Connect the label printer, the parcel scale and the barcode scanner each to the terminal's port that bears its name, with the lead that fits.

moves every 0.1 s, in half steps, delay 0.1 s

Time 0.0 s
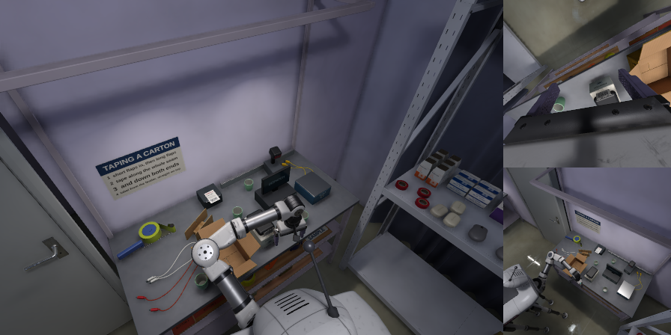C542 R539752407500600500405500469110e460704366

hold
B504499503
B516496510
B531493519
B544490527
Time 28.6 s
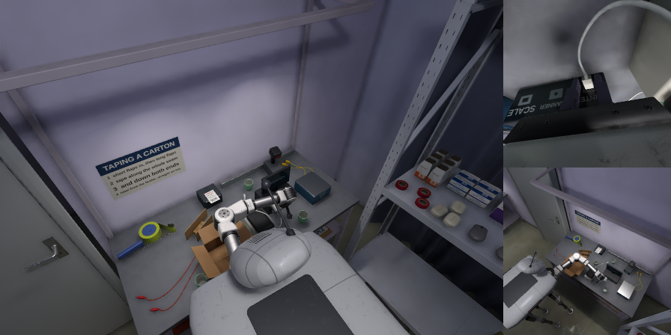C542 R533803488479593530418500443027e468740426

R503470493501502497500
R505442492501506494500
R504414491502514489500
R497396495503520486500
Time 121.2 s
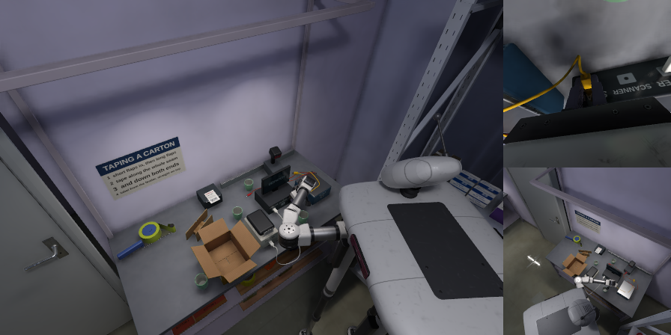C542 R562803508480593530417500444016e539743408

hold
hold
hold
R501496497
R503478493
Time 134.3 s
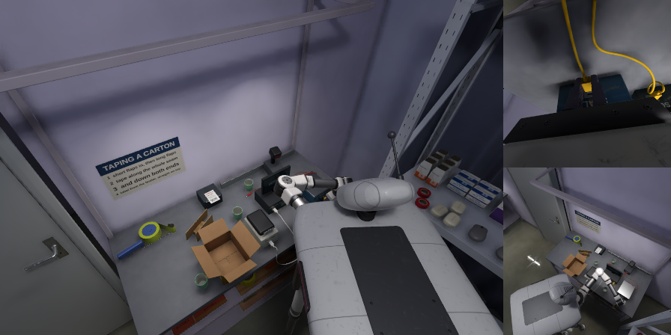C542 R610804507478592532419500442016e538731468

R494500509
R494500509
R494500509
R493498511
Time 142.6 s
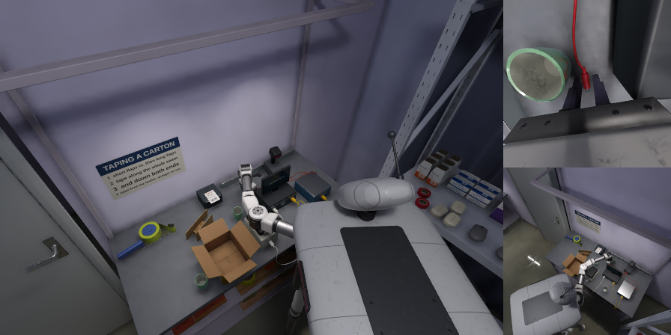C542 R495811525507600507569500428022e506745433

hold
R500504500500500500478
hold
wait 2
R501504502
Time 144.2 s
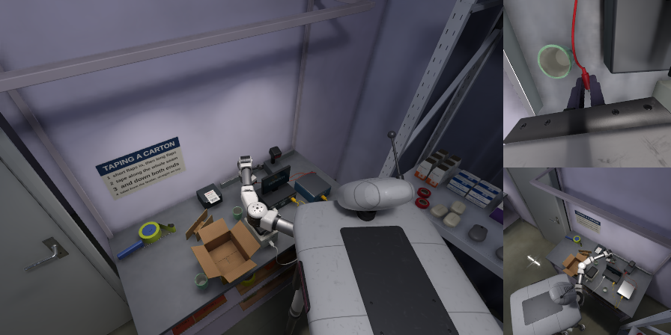C542 R496788524506600507566501425011e505733431

R541398512497516502500
R554410522497522502500
R569422530497528502500
R581444541498532504500
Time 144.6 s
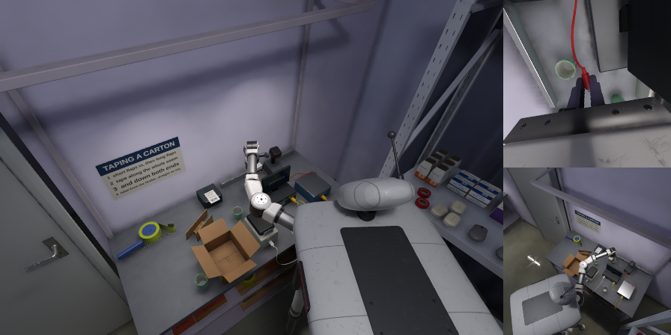C542 R507768528505600503553500415011e510723438

R589462548498534504500
R594478552499538503500
R595488553499538503500
R596492555499538503500
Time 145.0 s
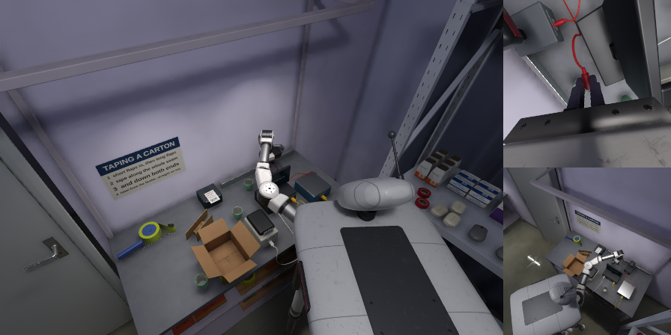C542 R527762539503600501528500404011e520719450

R596494555499538503500
R599496551501540502500
R600496543501542502500
R602500523501546502500
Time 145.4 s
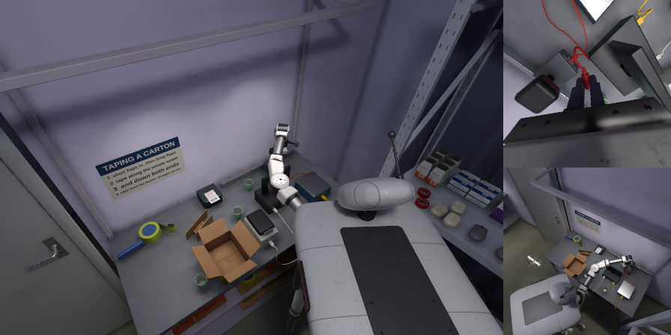C542 R549761550502600500498500400011e534719463

R603506499500550500500
R595514466499552498500
R584518438499550498500
R568520417498546497500
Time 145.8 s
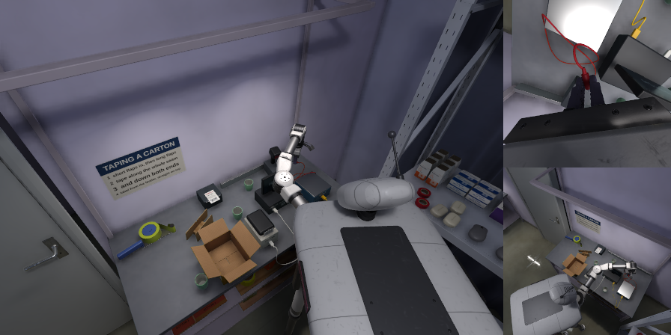C542 R569763544501600500461500408011e534720463

R557522407497544495500
R548526404497542495500
R540530402495540496500
R515540401495536496500
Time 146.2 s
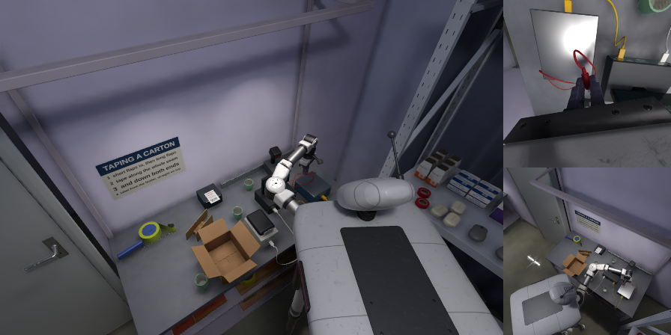C542 R580769523503600498434500425011e524723455

R490550405494532494500e443544446
R463556415494524494500
R444560426495518496500
R443560439496512498500
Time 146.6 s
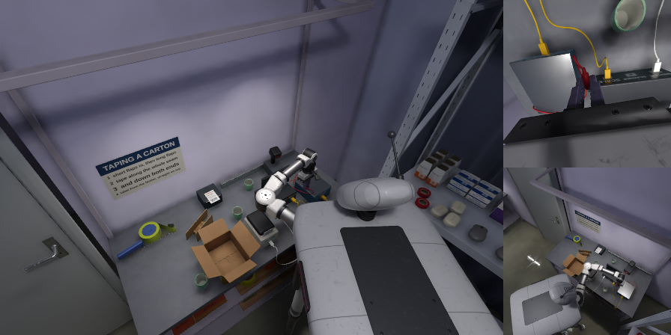C542 R574781505505600495420501440011e511732442

R451558453494510499500
R466548469
R480536484
R491518494
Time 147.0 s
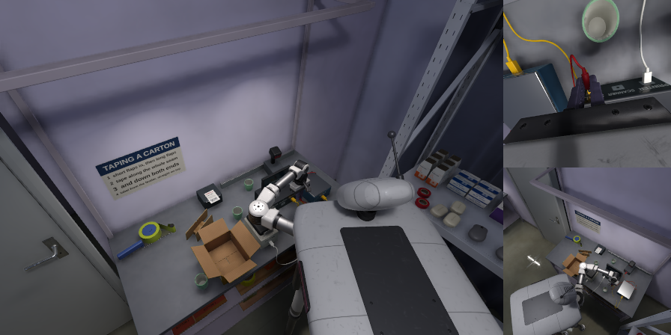C542 R567791498505600492418500443011e506738433

R496506498
hold
hold
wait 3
R484506494
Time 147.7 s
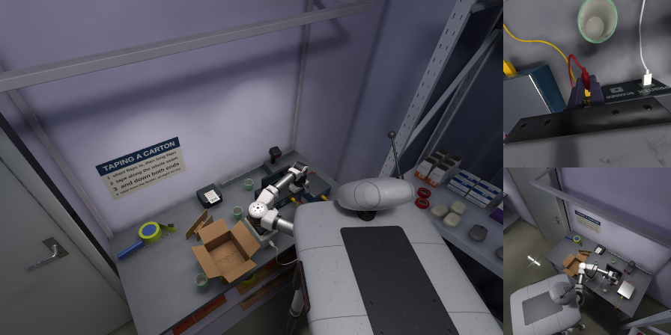C542 R566792497505600492418500443011e506738433

R466514488
R453522482
R445528480
R447538486500502500500
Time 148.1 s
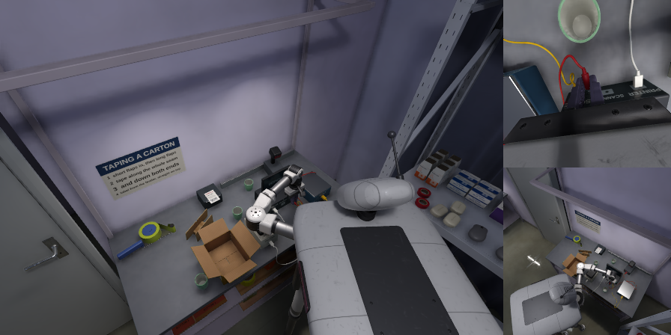C542 R557796494505600492418500443011e502740425

R455544496
R467536504
R479522508
R489510509
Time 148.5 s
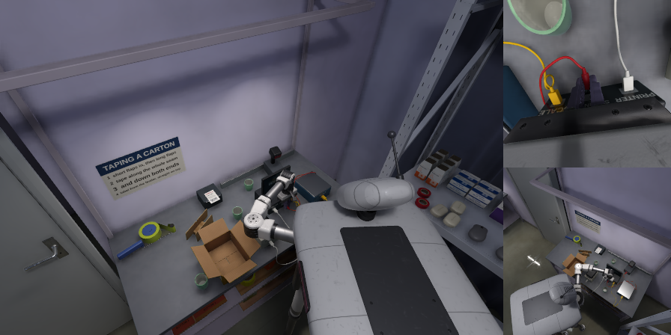C542 R549803494506600492417500444011e501743421

hold
hold
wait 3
R498500504
R495500508
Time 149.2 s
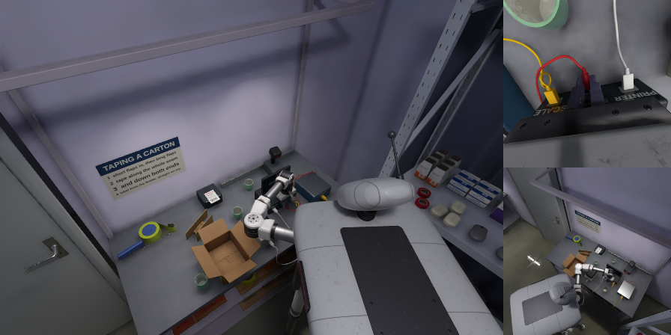C542 R549804495506600492417500444011e501744422

R494500509
R494498509
R494498509
R491500513
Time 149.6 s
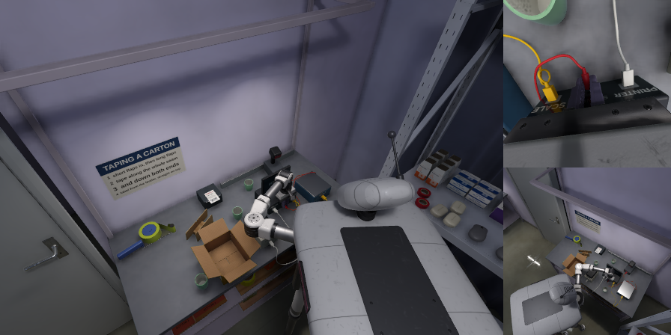C542 R548804497506599492417500444011e502743423

R490502514
R490502514
R488502515
R488502515
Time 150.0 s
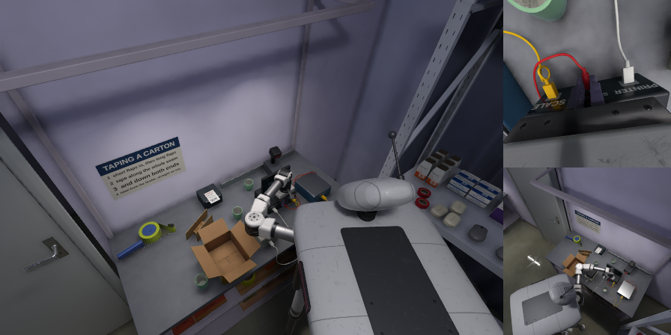C542 R547803498506599492417500444011e502743424

hold
hold
hold
R495506503
R495510503
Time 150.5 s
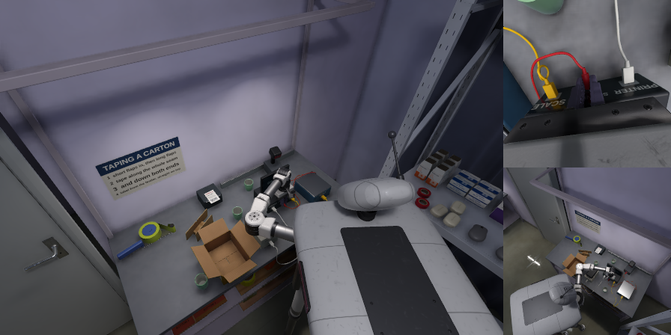C542 R546803500506599492417500444011e502743424

hold
hold
R497508502497498499500
R497508502490498495500
R497508502496500498500
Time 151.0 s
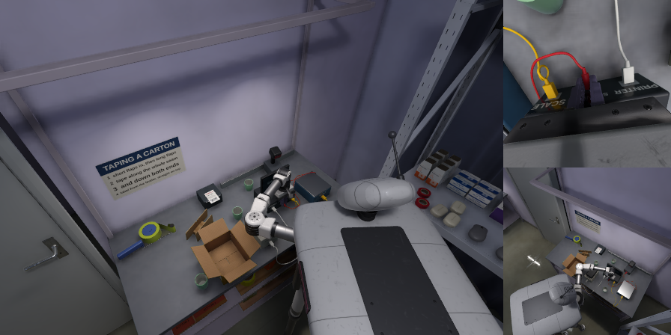C542 R546803500507599491417501444011e502743425

R495512503510498508500
hold
R495508503492500495500
R495508503489500493500
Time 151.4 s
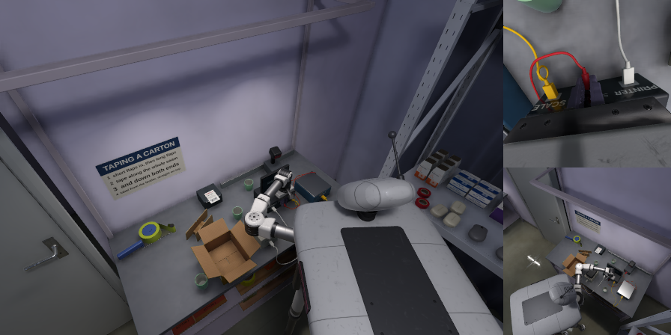C542 R546804500504600494417500444011e502743425

R495512503507498507500
R495512503514500510500
R495510503501500502500
R495508503491500494500
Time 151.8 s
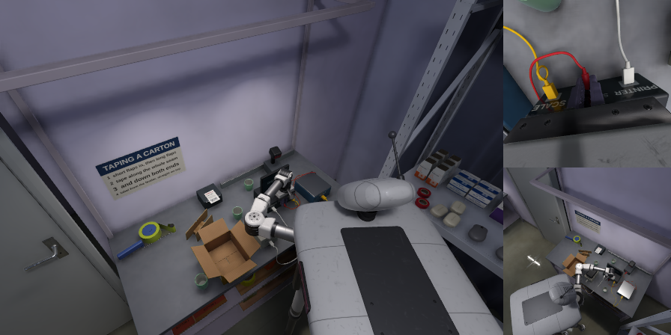C542 R546804500504600495417500444011e502743424

hold
hold
hold
R495508503497498499500
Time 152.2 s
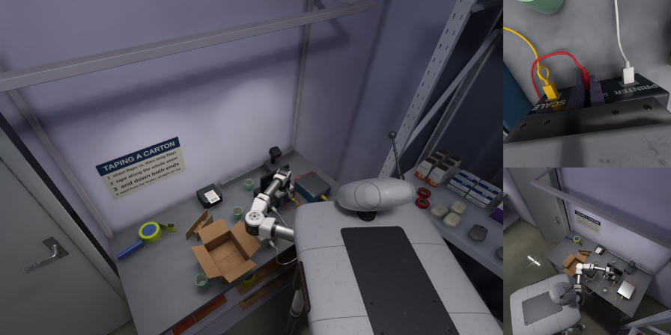C542 R546803500506600492417501444011e502743424

R495506503490498495500
R495508503496498498500
R495512503514500510500
R495512503511500510500
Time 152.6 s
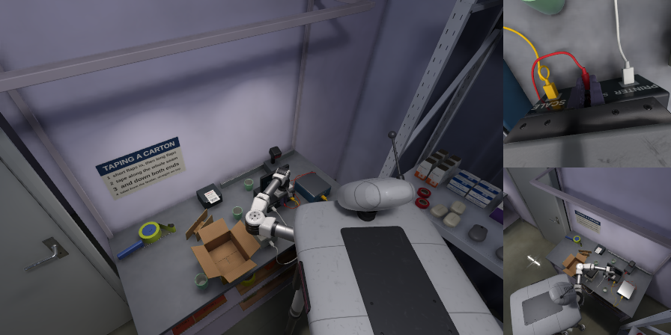C542 R546804500505600494417501444011e502743424

R495508503491500496500
hold
R495510503508498505500
hold
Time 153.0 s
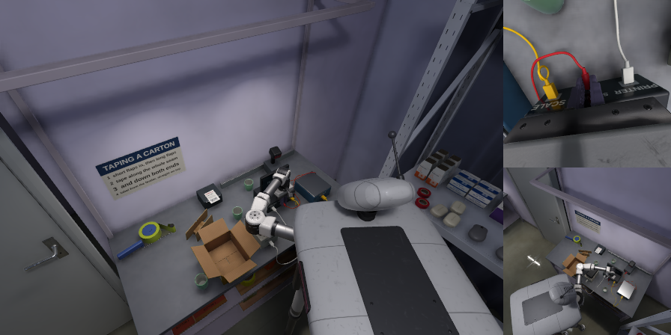C542 R546804500505600493417500444011e502742425

R495508503492500495500
hold
R495510503509498506500
R495512503514500510500
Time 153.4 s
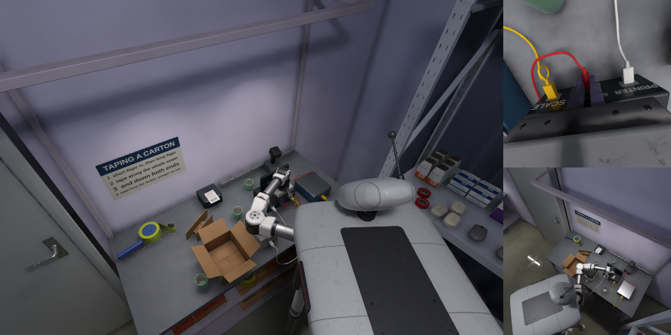C542 R546804500505600493417500444011e502742424

R495508503501500502500
R495508503492498495500
hold
hold
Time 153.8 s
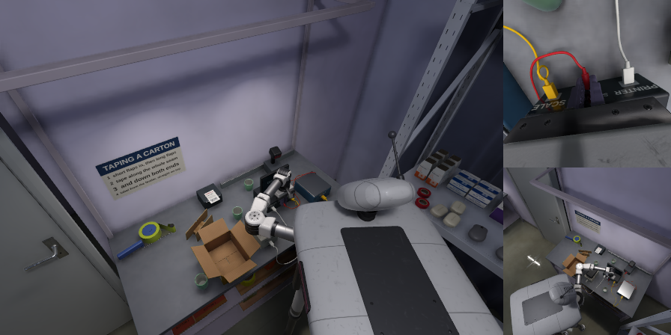C542 R546804500506600493417501444011e502742425

R493508504497500499500
R495506503492500495500
R495506503492500495500
R495510503505500504500
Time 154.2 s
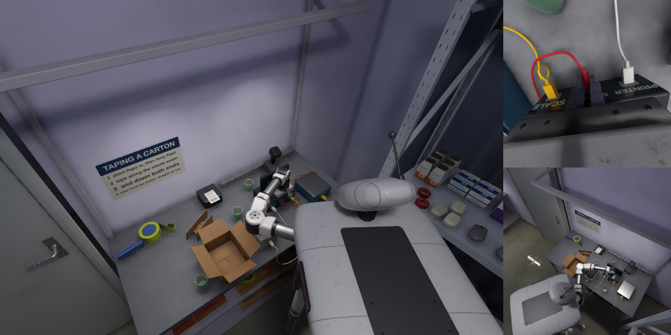C542 R546803500508599490417501444011e503742426

R495512503514500510500
R495510503502498503500
R495506503486498492500
R495508503496498498500
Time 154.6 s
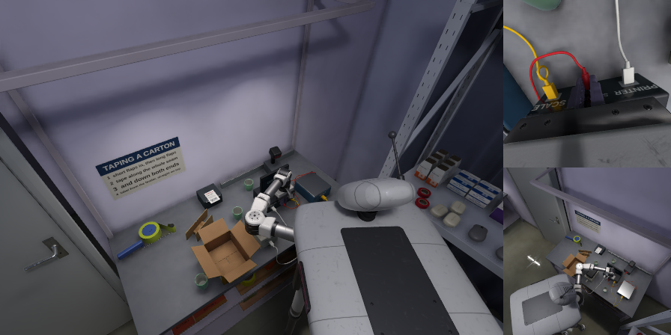C542 R546803500507599490417500444011e503742426

R493512504515500509500
R495510503504500502500
R495506503485498491500
R495508503494498499500
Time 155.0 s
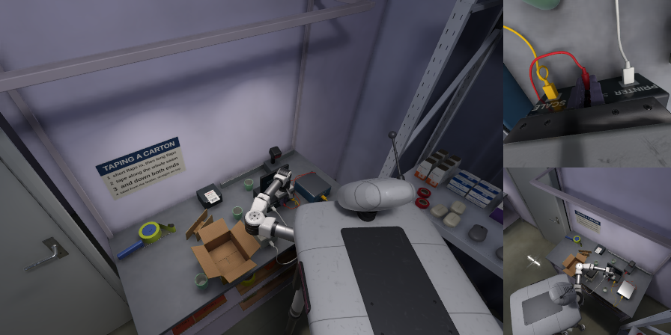C542 R546803500508599490417501444011e503742426

R493512504515500512500
R493510504509500506500
R495508503495498496500
R495506503492498495500
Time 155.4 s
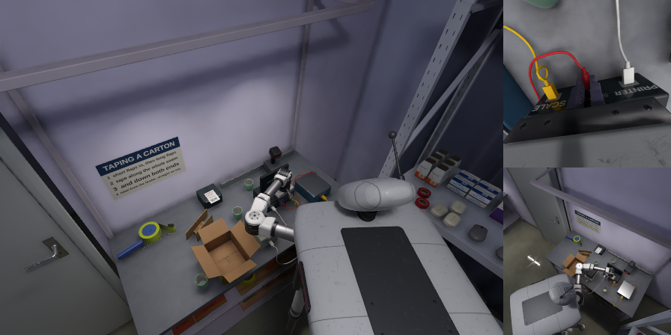C542 R546804501505600494417501444011e502741425

hold
hold
R495508503498500501500
R495506503493500497500
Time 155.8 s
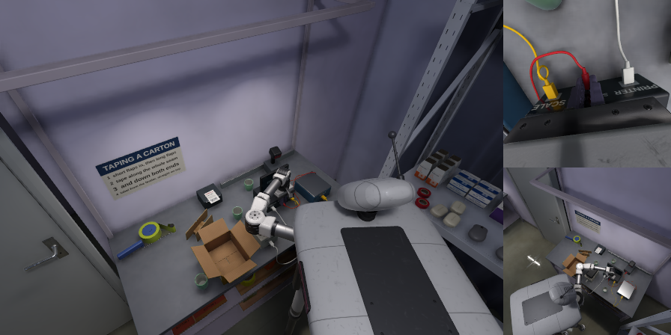C542 R546804501506599492417500444011e502741425

R495506503491500494500
R495510503505498504500
R493512504516500511500
R493508504504500502500
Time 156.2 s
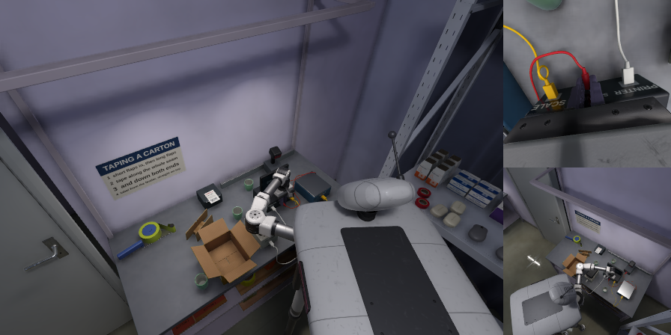C542 R546804501504600495417500444011e502741424

R495506503485498491500
R495508503494498499500
R493510504514500510500
R493508504504500502500
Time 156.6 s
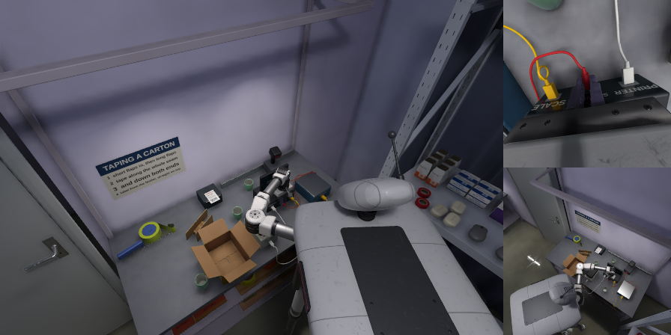C542 R545804501504600495417500444011e502741425

R495506503487498491500
R495508503497498499500
R493510504514500510500
R493510504507500507500
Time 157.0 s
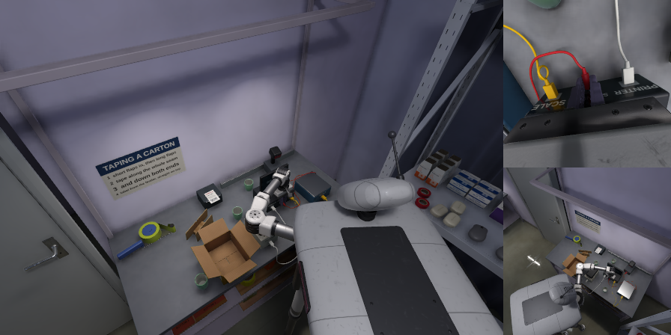C542 R545804501504600495417501444011e502741424

R493506504494498499500
R493506504492498495500
hold
hold
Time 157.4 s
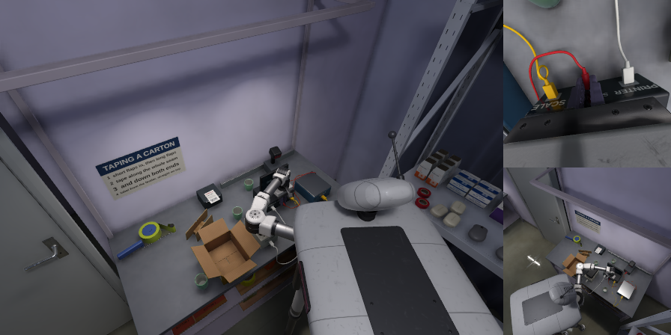C542 R545804501506599492417501444011e503741426

hold
R493506504493500497500
R495506503492500495500
R495508503505498504500
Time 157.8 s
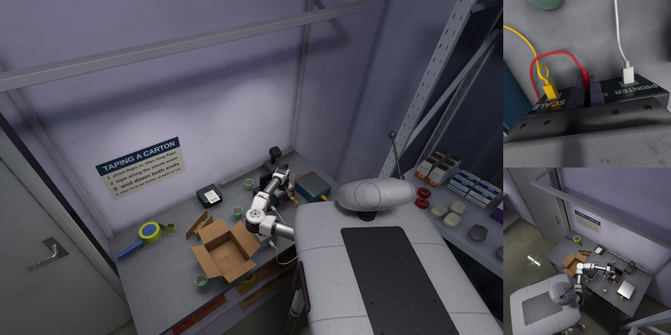C542 R545803501507599490417500444011e503741426

R495510503514498510500
R495508503502500503500
R495504503487500491500
R495506503496500498500
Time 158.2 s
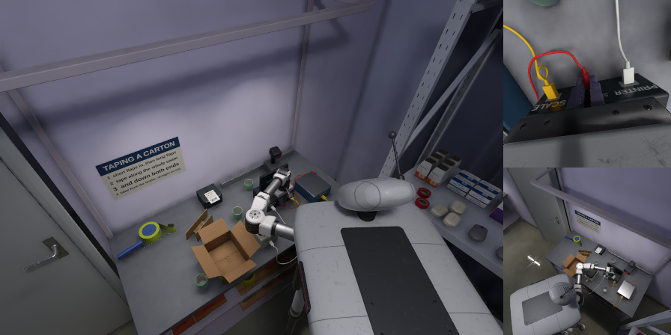C542 R545803501507599490417500444011e503741426

R495510503514498510500
R495508503502498503500
R495504503485500491500
R495506503496500498500
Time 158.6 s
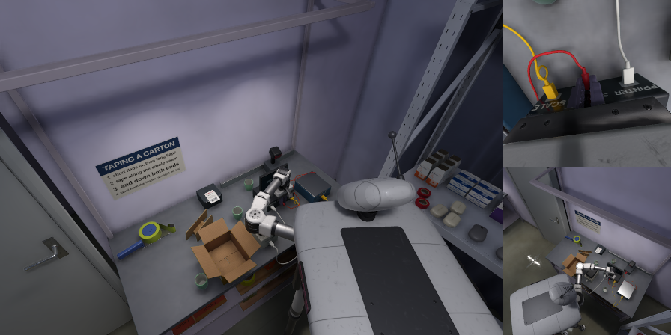C542 R545803502507599489417500444011e503741427

R495510503516500511500
R495510503509498506500
R495506503495498496500
R495506503492500495500
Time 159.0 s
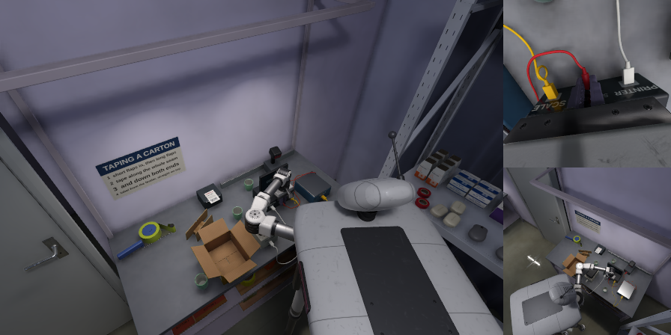C542 R545804502505600494417501444011e502740425

R495506503497500499500
hold
hold
R495506503497498499500
R495506503490498495500
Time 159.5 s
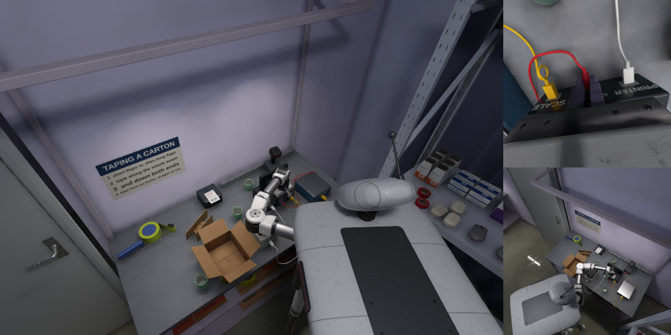C542 R545804502506600492417500444011e503740426

R494506502496500498500
R495510503513500509500
hold
R495506503492498495500
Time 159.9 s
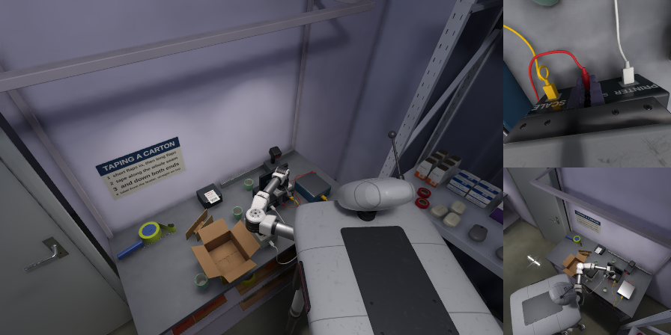C542 R545804502504600495417500444011e502740425

R494504502489498493500
R494510502509500506500
R495510503510500508500
R495506503491498496500
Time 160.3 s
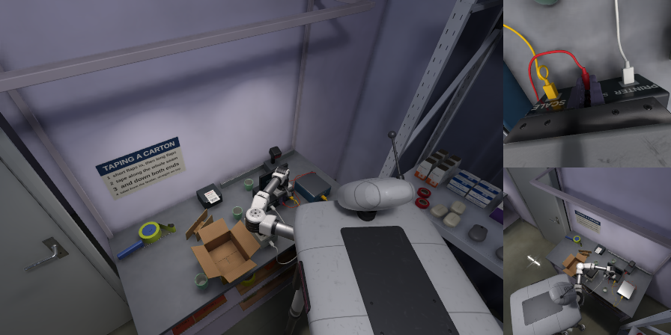C542 R545804502504600495417501444011e502740425

hold
R494508502509500506500
R494510502515500509500
R495508503501498502500
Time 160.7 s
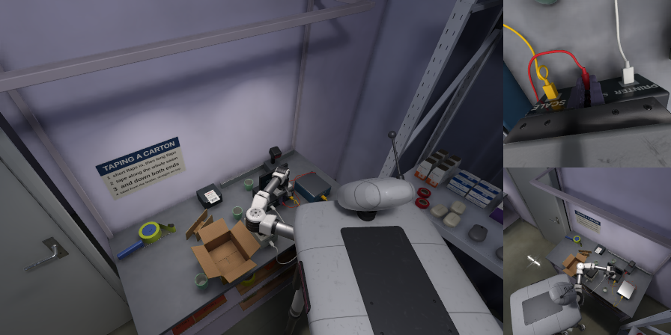C542 R545804502504600496417500444011e502739425

R495506503491498496500
hold
hold
R494506502499500498500
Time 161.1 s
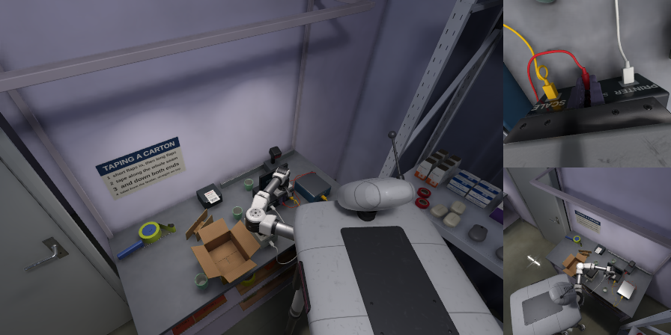C542 R545804502505600492417500444011e503740426

R494506502492500495500
R494504502490498495500
R495508503505498504500
R495510503515500512500
